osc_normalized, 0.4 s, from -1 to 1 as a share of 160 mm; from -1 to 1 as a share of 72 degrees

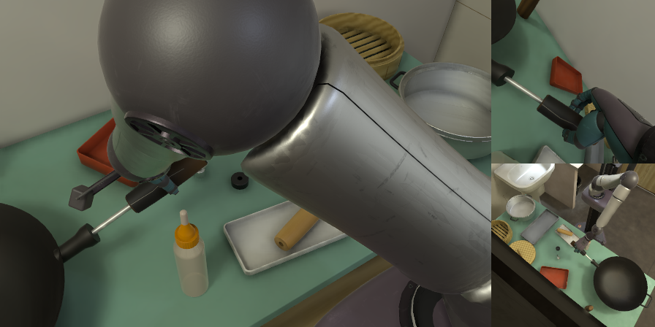R 512 155 1030, 0 -34 -94, 100 -1 0, 34, tips 15 21 124, 23 70 125, 6 70 125, -10 40 59, -21 40 53. Base. Camera 13 307 1620, 57 -36 -74, -52 -85 1

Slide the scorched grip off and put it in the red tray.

[-0.003, -0.302, 0.111, 0.000, 0.000, 0.000, 0.59, 0.000, 0.000, 0.000, 0.000, 0.000, 0.000, 0.000, 0.000, 0.000, -0.005, 0.010, -0.011, -0.002, 0.006, -0.009, 0.000, 0.000, 0.000]
